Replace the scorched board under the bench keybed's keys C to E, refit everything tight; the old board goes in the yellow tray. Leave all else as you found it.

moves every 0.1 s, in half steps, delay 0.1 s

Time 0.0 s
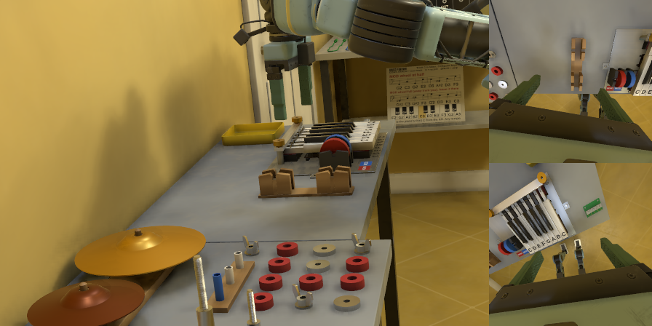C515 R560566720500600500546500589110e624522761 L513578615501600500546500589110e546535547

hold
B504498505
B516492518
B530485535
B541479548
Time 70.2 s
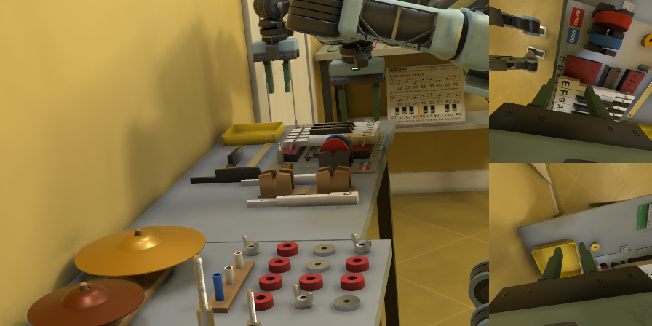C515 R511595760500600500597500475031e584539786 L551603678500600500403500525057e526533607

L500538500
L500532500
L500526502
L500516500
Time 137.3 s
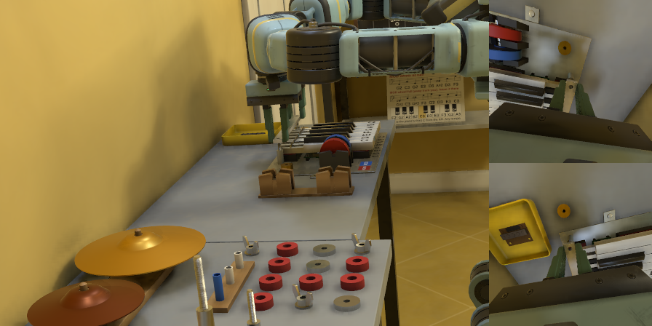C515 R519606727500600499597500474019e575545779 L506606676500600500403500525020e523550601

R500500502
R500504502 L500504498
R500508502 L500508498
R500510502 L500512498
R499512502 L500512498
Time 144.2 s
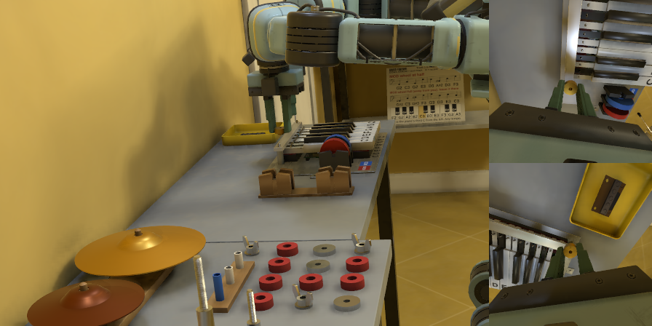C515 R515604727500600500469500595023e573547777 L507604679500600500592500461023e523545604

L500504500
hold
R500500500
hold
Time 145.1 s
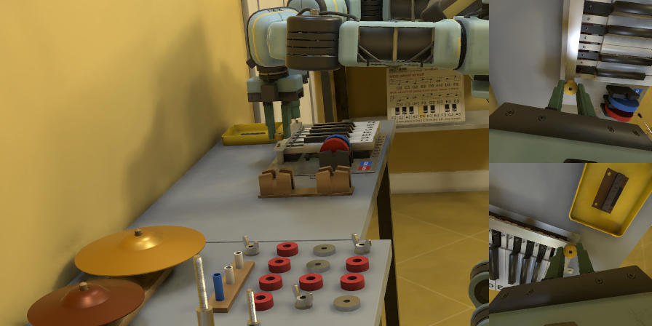C515 R518605728500600500469500595023e575548780 L506605676500600500593500462023e523545601

R509506502 L496506491
R502508501 L497508497
R500510500 L500508500
R500510500 L500508500
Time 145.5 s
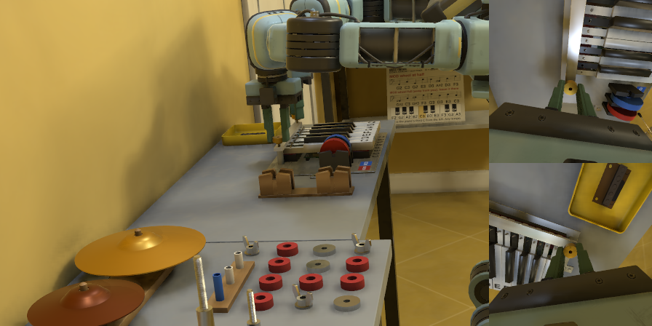C515 R519606728500600500469500595023e575549780 L506606675500600499593500462023e523546601

L500506500
hold
hold
hold
R502502500500508500500 L500502498500508500500
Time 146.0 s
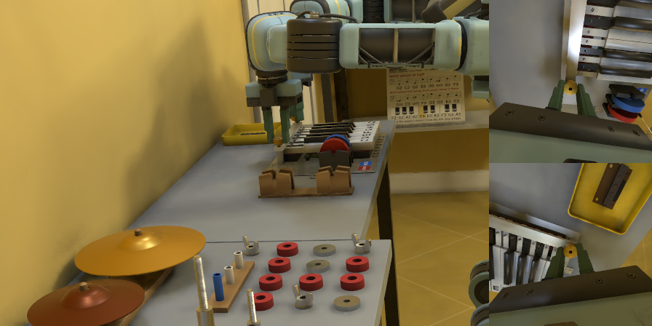C515 R519607728500600500469500595023e575549780 L505607675500600500593500462023e523546601

R502502500500548500500 L500502498500550500500
R502502500500592500500 L500502498500592500500
R502502500500612500500e500490498 L500502498498612500500
R502502500500616500500 L500502498498616500500
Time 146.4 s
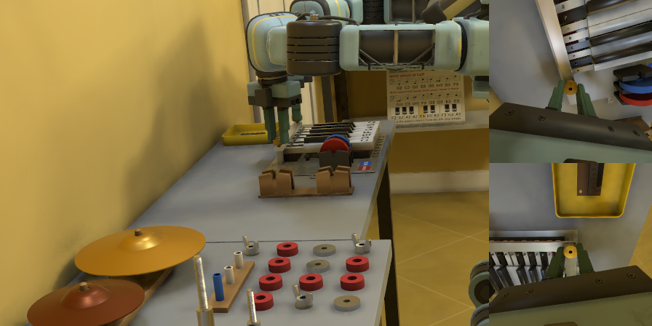C515 R519607728500600500524500597023e575548780 L506607675500600500558500419023e523548600

R502502500500618500500 L500502498498618500500
R502502500498618500500 L500502498498618500500
R502502500498618500500e502492501 L500502498498616499500
R502502500500618500500 L500502498498616500500
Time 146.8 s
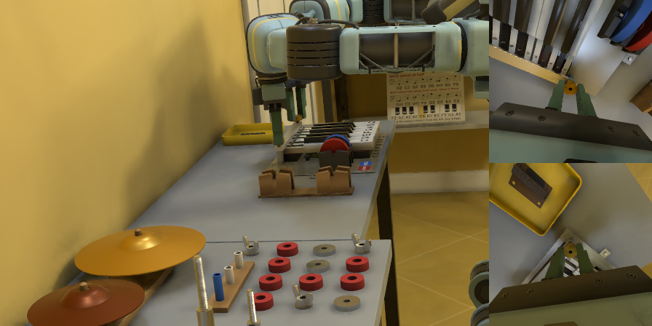C515 R519607728500600500585500553023e575548780 L506607675500600500485500401023e523549600

R502502500500618500500 L500502498498616500500
R502502500500618500500 L500502498498616500500
R502502500500618500500e502492501 L500502498498616500500e500498500
R502502500500618500500 L500504498496618501500
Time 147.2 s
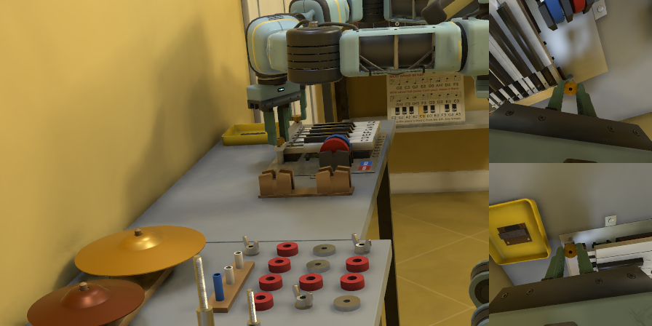C515 R519607728501600500595499469023e575546780 L505607675500600501415500447023e523550600

R502502500500618502500 L500504498496618501500
R502502500500616502500 L500504498498616500500
R502502500500616500500e500492500 L500504498498616500500
R502502500500618500500 L500502498498616500500
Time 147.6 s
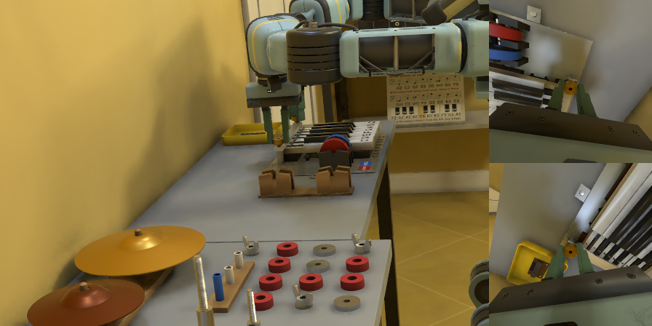C515 R519607728500600500528500404023e576544780 L505607675500600500409500542023e523551600

R502500500500618500500e499488496 L500502498498616500500
R502500500500618500500 L500500498498616500500
R502498500500618500500 L500500498498616500500e500498500
R502498500500616500500 L500498498498616500500
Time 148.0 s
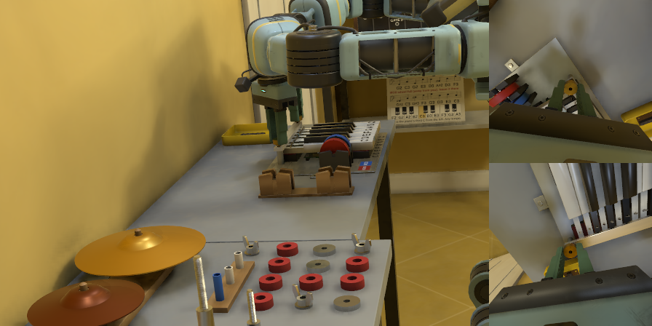C515 R519607728501600500444500417023e576542779 L505607675500600500473500596023e523552600

R502496500500616500500 L500498498498616500500
R502496500500618500500e501486498 L500496498498618500500
R502494500500618502500 L500496498498618500500
R502494500500610502500 L500494498498608500500
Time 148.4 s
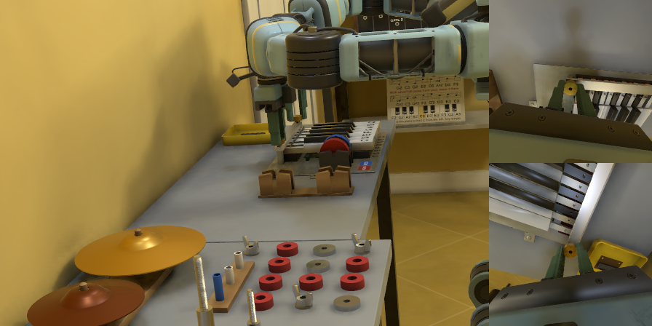C515 R519607728501600500402501479023e576541779 L505607675500600501548499588023e523552600

R502494500500568500500 L500494498498568500500
R502494500500524500500 L500494498499524502500
L500494498499504502500
hold
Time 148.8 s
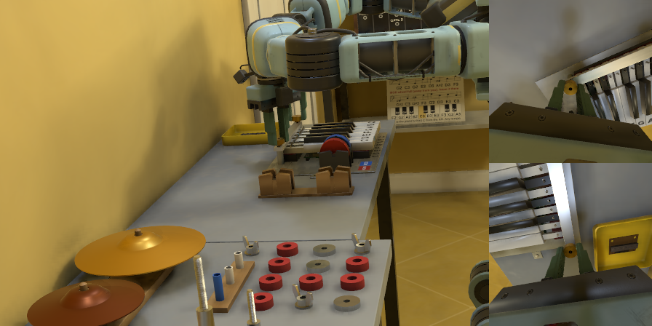C515 R519607728501600500402501520023e576540779 L505607675500600500579499561023e523553600

R502498500 L502498500500500500500
hold
hold
hold
L500500500500500500500
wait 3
R502498500500500500510 L500498500500500500510
R502496500500500500509 L500496500498498500509
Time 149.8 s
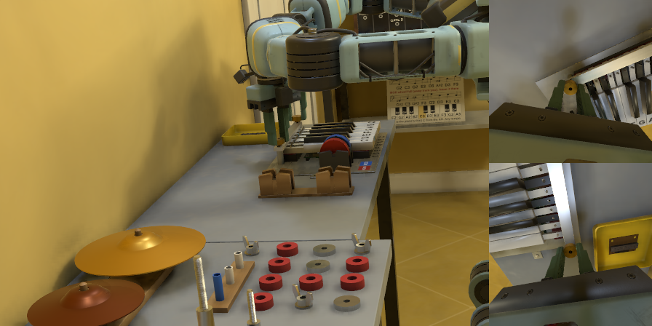C515 R519607728500600500402500520023e576540779 L505607675501600500580499561023e523553600

R502494500500492500500 L501494498499488502500
R500496500500450500500 L502498500500448502500
R500498500500408500500 L500500500500408500500
R500500500500388500500 L500500500500388500500
